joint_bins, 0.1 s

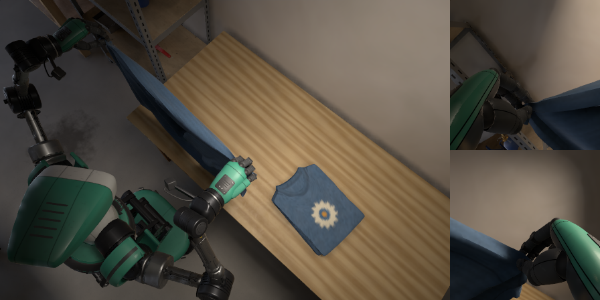R joints 122 61 -47 104 68 -91 33, 497 -294 1349, 57 0 -82, 82 1 57, 0, tips 16 45 122, 20 59 126, 3 58 126, -12 51 121, -28 53 109. L joints 145 60 -70 96 76 -87 35, 494 287 1385, 56 -1 -83, -83 -2 -56, 0, tips 16 -49 121, 22 -60 126, 4 -56 124, -13 -53 121, -28 -55 109. Torso joints 188. Base. Camera 329 -389 2077, 23 21 -95, 68 -73 0

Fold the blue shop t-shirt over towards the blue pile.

128 128 128 128 128 128 128 2 128 128 128 128 128 128 128 128 128 128 128 128 128 128 128 128 128 128 128 128 128 128 0 128 128 128 128 128 128 128 128 128 128 128 128 128 128 128 128 128 128 128
